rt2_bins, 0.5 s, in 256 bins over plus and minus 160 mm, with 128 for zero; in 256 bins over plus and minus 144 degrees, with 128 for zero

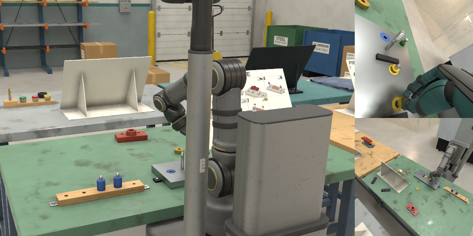R 294 -44 58, -5 1 -100, -70 -71 3, 2, tips 13 32 105, 21 46 106, 5 46 106. Base. Camera -873 612 578, 86 -43 -28, -44 -90 2

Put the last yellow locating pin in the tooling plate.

0 128 128 125 128 128 128 255 128 128 128 128 128 128 128 128 128 128 128 128
